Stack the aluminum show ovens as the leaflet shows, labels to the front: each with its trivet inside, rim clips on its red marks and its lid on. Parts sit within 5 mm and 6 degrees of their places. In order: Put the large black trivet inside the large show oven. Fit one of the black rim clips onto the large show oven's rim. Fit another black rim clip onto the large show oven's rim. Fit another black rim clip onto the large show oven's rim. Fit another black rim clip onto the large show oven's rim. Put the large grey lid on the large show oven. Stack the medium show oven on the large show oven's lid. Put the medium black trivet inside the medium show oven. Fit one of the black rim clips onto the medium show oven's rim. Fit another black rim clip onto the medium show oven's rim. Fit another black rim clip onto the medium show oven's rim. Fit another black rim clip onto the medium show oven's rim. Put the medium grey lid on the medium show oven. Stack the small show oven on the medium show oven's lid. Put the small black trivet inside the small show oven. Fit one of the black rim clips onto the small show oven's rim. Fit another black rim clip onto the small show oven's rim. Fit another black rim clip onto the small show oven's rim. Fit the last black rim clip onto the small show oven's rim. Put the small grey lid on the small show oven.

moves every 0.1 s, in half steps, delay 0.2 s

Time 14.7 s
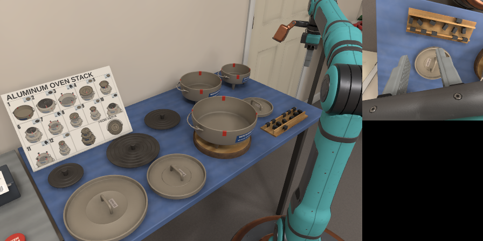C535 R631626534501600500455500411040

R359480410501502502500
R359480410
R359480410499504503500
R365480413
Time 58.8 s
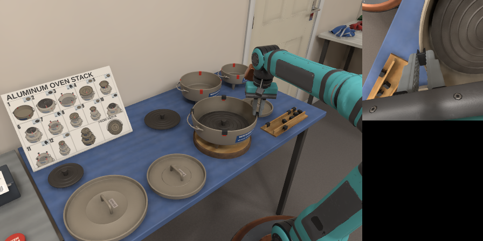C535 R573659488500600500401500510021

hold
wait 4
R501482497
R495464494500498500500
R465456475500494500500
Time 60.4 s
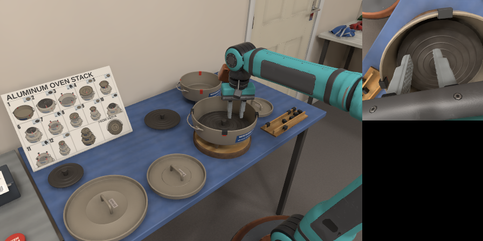C535 R546651471501600500400501495032

R363508414499478503500
R361512411499478503500
R360516409496478502500
R360518409496478502500
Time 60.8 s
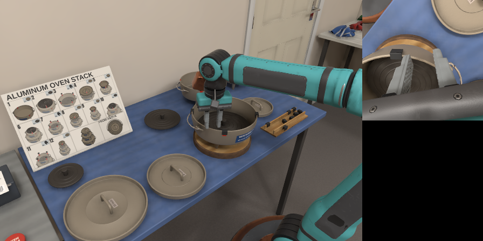C535 R523652457501600501401501483032

R359520412496478502500
R361524411499478503500
R361526411499478503500
R361528411499478503500
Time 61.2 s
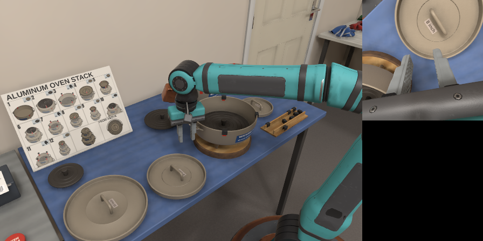C535 R500656442501600501404501471032

R361532411498478501500
R362534412498478501500
R362538412498478501500
R365540413498478501500
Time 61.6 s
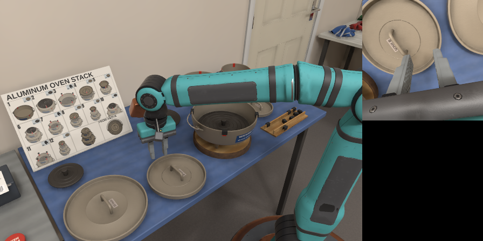C535 R477660427501600501409501459032

R365542413499480503500
R368542416499480503500
R376542421499480503500
R399542437498484501500
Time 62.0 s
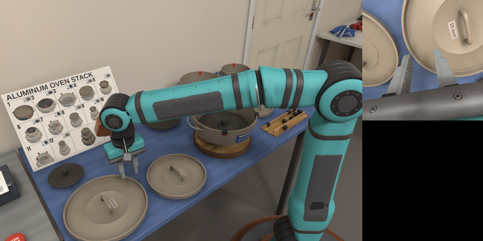C535 R455667412501600501415501448032

R431542456498488501500
R464534478
R487520491
hold
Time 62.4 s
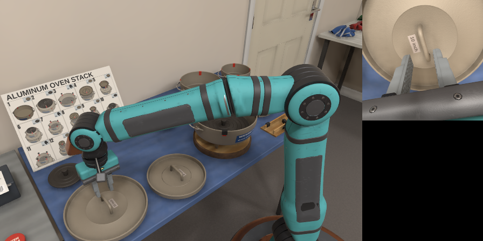C535 R438675402501600501420501440032

hold
R501500502
hold
hold
hold
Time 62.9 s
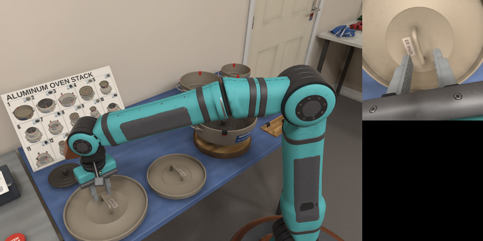C535 R437676401500600501420501440032

R504496503
hold
hold
hold
hold
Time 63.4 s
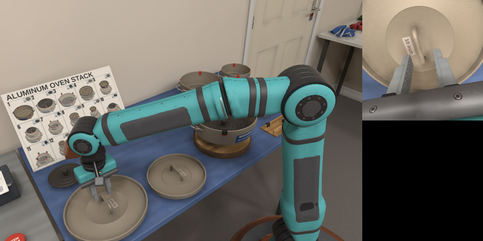C535 R437677401500600500420501440032

R506512504498498501500
R510526506
R510540506
R507540505
R504536503
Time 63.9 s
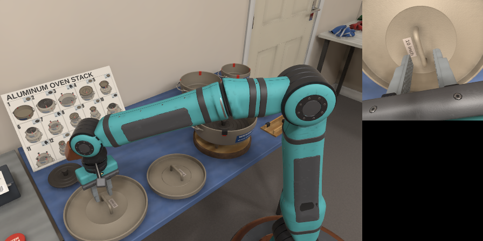C535 R438679402500600500421500439032

R503528501
R502518499
R502510499
R503504501
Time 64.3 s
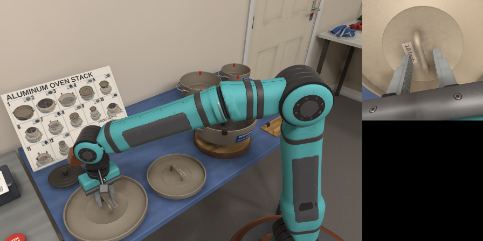C535 R438686402500600500421500439032

hold
hold
R503496501500498500468
hold
hold
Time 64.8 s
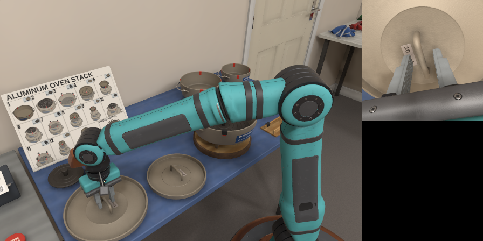C535 R438687402500600500421500439032

hold
hold
hold
hold
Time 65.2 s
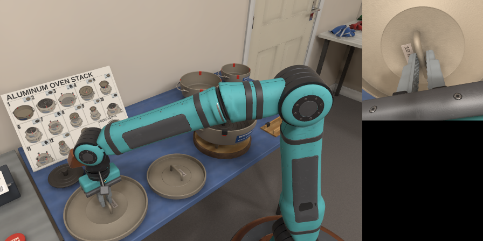C535 R438687402500600500421500439009

hold
R503482501
R506466504
R521440516
R541422533
R566410556
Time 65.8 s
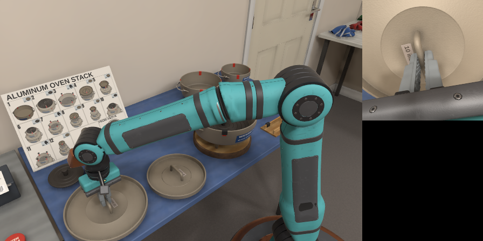C535 R438685402500600500421500439009

R585410571
R597416581
R601422586
R602426588
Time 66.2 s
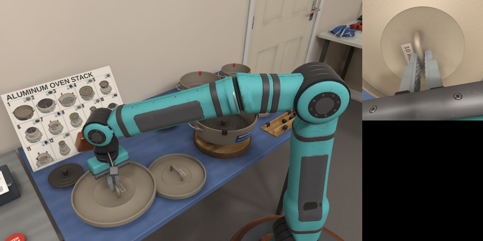C535 R447673410500600500421500439009

R605428588
R606432590
R607436589
R608442591
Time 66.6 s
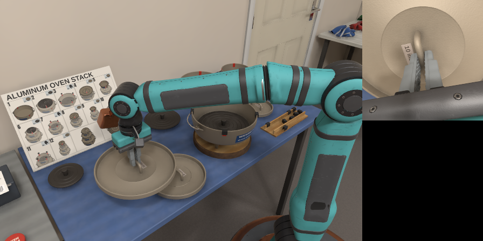C535 R464661424500600499421500438009

R609444593
R612448594
R612452594
R612458594502498499500
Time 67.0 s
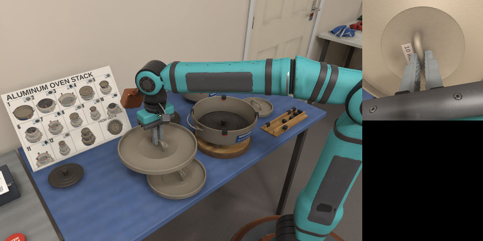C535 R481652440500600499421499438009

R613462596
R614466597
R615470596
R615476596
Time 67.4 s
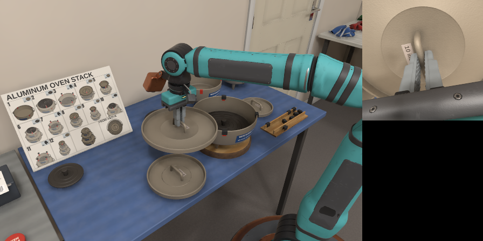C535 R499645455500600499422499438009

R615480596
R615486596
R614492597502500499500
R608496591
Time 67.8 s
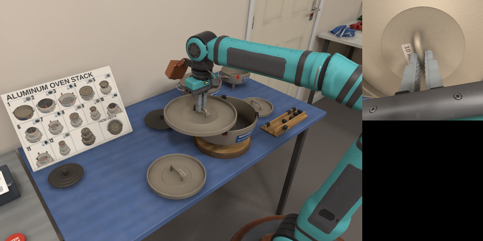C535 R518641472500600499422499438009

R597502581
R572514558
R544524534
R521520514
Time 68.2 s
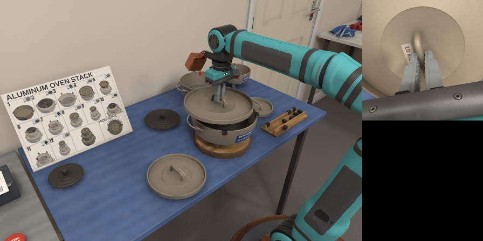C535 R536641487499600500422499437009

hold
R503498501
hold
hold
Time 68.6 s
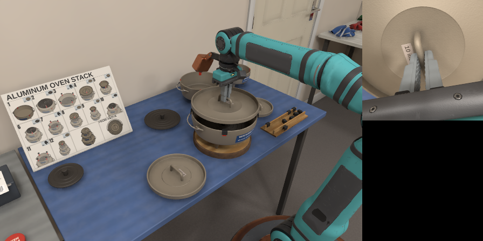C535 R541645492500600500422500438009

hold
hold
R500496496
hold
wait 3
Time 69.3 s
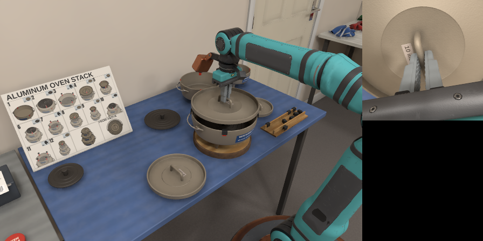C535 R541645492500600500422500438009

R501506497
R501520497500498500500
R501528497
R502526499
R502516499
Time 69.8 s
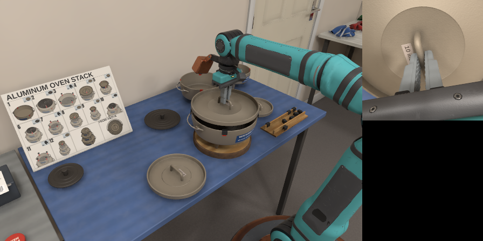C535 R541648492500600500422500437009

R502510499
hold
R501502497500500500515
R501498497
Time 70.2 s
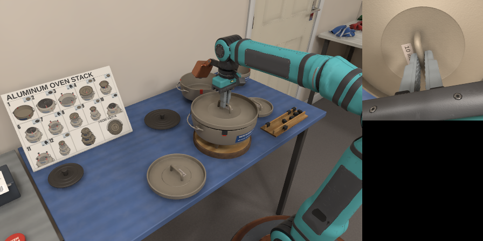C535 R541652492500600500422500437009

hold
hold
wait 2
R502482499
R499466503
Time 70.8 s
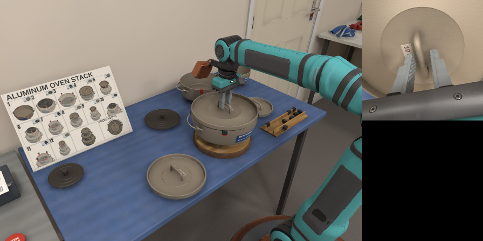C535 R541652492500600500422500437024

R489446523504496498500
R476442550504490496500
R459458588505482493500
R446486616507476492508
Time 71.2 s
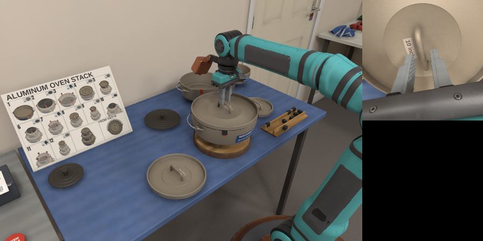C535 R540646494501600501423501436024

R438512632509472491500
R437526637511470490500
R436532635512470492500
R438536634512472492500
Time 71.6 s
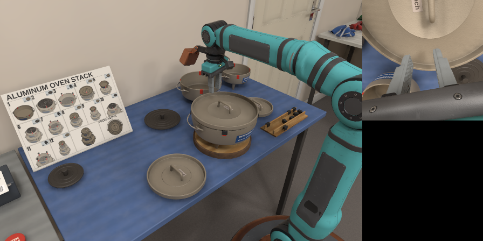C535 R531644512505600505433507427032

R437538632513472494500
R438540632513472494500
R441540623511474495500
R447538609511478495500
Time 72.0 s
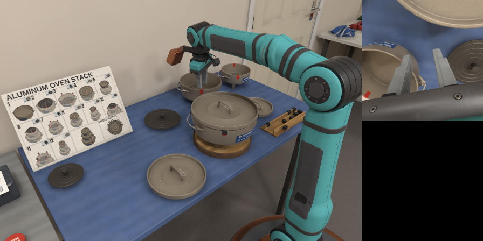C535 R520650535508599512446514417032

R461538578507484496500
R478534545505490497500
R492524520504494500500
hold
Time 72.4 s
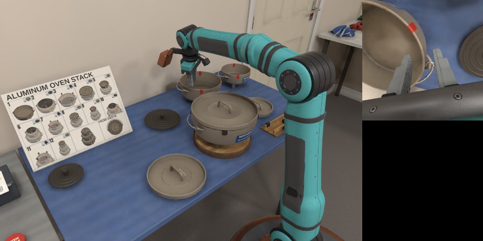C535 R511657552509598517457520412032

hold
hold
R504512496
R510528493500498500500
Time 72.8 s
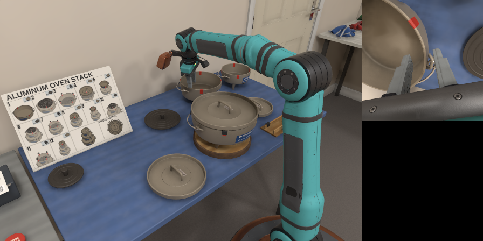C535 R510660554509598519459521411032

R512544496
R510552502
R506558508
R504558509
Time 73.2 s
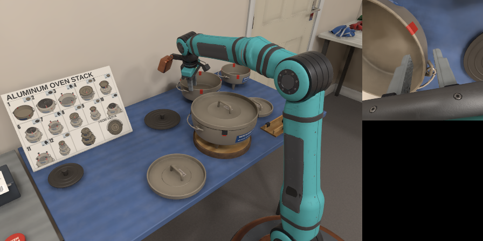C535 R512664554509598519459521411032

R505550506
R504538504
R504524503
R503514501
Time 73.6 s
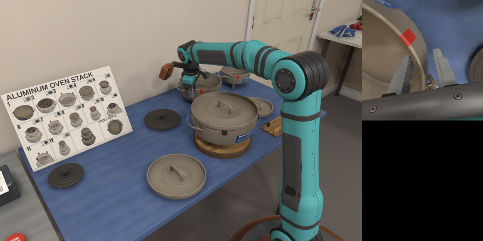C535 R512674555509598519459521411032

hold
hold
R502498499
R502498499500500500468
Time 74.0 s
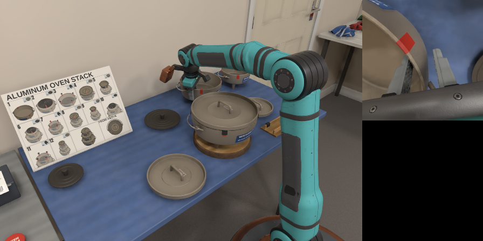C535 R513677556509598519459521411032

hold
hold
hold
hold
hold
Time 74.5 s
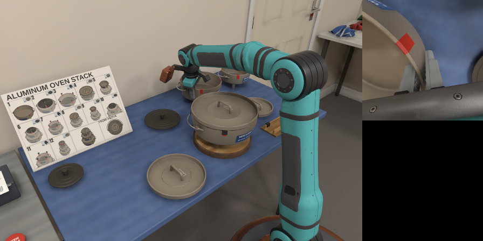C535 R513677556508598519459520411010

hold
hold
R502494499
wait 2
R501480497
R501464497
R504438489
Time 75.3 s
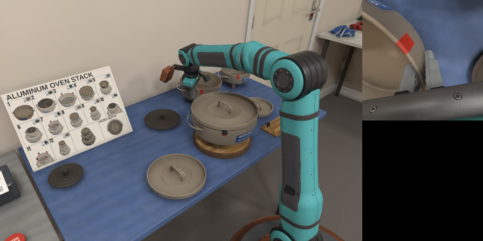C535 R513677556508598518459519411009

R505416479
R508398462
R510386448505502497500
R512386438
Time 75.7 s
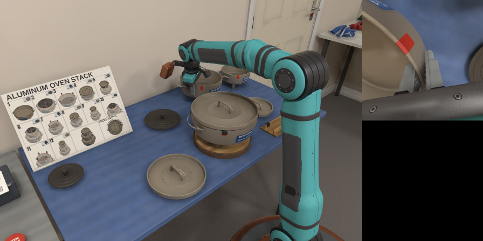C535 R513671555508598517459519411010

R511388432
R512396427504502498500
R513398424
R515404419504504500500
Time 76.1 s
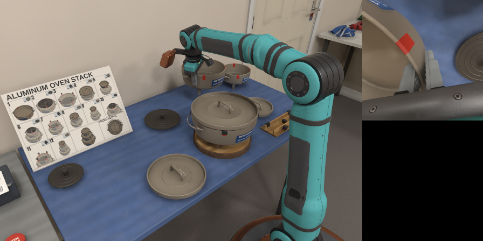C535 R515653546509598517458519411010

R515408414
R518416406
R519422403504502498500
R520432398
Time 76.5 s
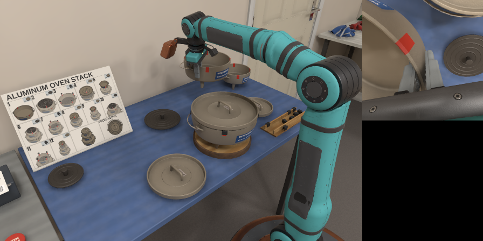C535 R517638533508598517457519412010

R521442391504504498500
R523456385
R523468381
R523480381504502498500
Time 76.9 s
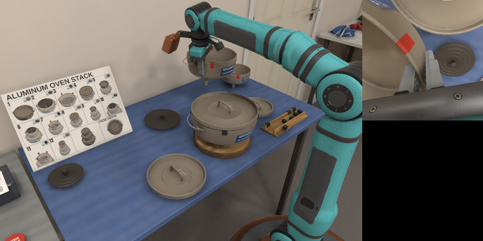C535 R520627516509598517455519413010

R522490379
R524496378504504498500
R524500378
R523502385
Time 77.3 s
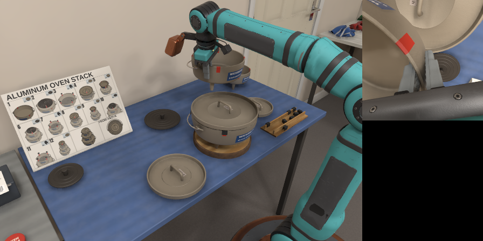C535 R524623497509598517454519413010

R520508398504502498500
R516512420
R511514445
R505508470
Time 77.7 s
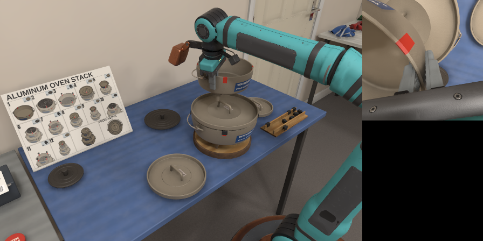C535 R528624478509598517453519414010

R503504487
hold
R502494499505500497500
hold
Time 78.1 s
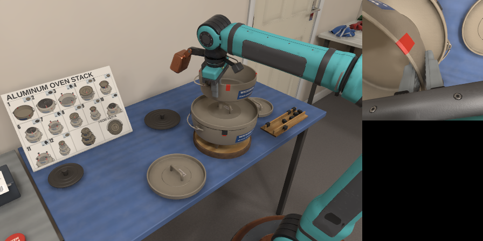C535 R529627471509598517452519414010

R503494501507500496500
hold
hold
hold
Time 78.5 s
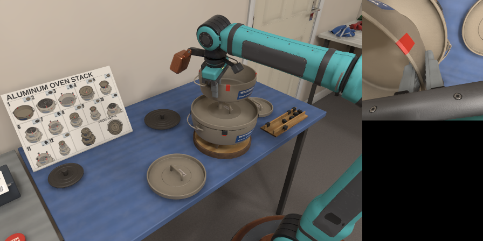C535 R529627471510598517452520414010

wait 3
R504494500
hold
hold
R502494499
R502494499505500497500
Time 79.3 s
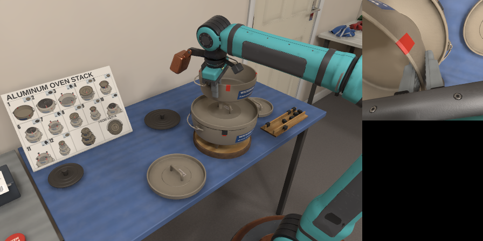C535 R530627471510598518452521415010

hold
R502500499
R500508500506498499500
R500522500
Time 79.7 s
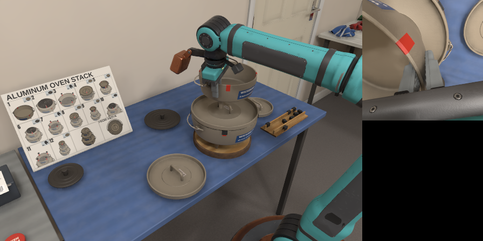C535 R530627471511598518452521415010

R501534502
R502542499
R502542499
R504534498
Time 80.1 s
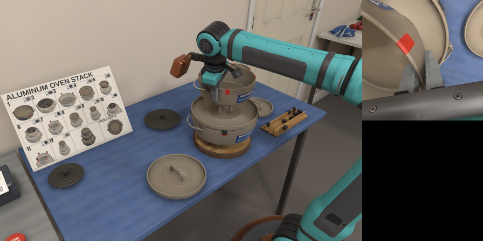C535 R529632471510598519453522414010

R502524499
R503516501
R502508499
R503502501
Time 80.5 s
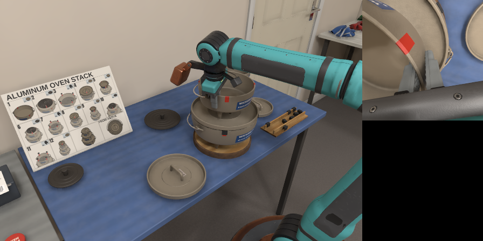C535 R529638471510598519453522414010

R502498499
R503500501500500500515
hold
hold
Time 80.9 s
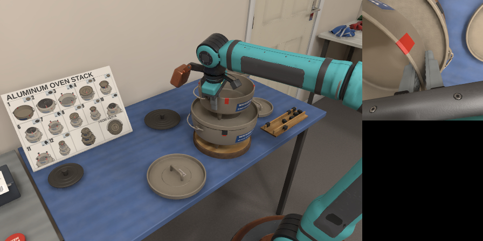C535 R529640471510598519453522414010

hold
hold
hold
R500482496
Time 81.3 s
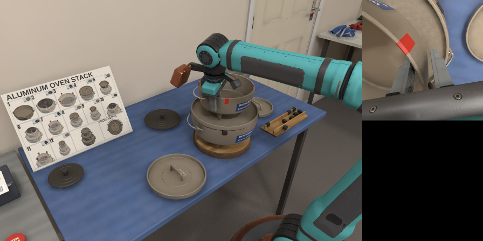C535 R529640471510598519453521414025

R498462492
R489430487500502500500
R477408489500504500500
R446410509498514501500
R414430534495522503500
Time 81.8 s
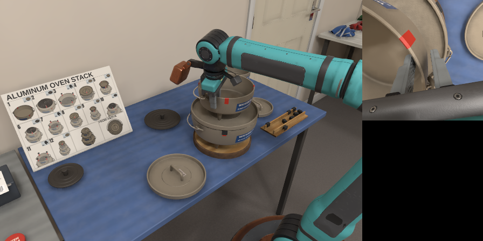C535 R529635470510598519453522415025

R388472563494532505500
R379508581492538506515
R385540591492542506500
R395558595492542506500
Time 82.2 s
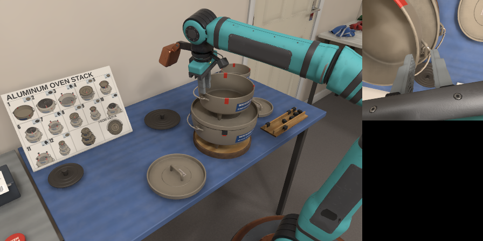C535 R517623474510598516444519419025

R408572598495542507500
R418584599495542507500
R427592599496542509500
R436600599496540509500
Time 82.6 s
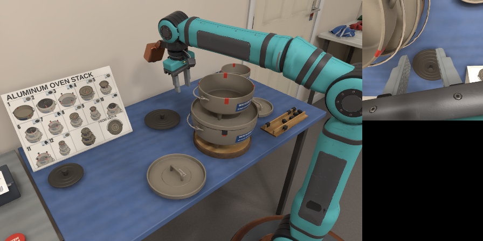C535 R498631490510599509426514435040

R444604598496540509500
R447608596496538511500
R454612595498538510500
R457612593498538510500
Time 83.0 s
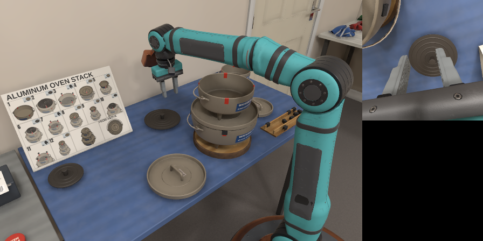C535 R486647506507600503412508454040

R465608587500534509500
R471600577499530507500
R479580553501522506500
R488560530
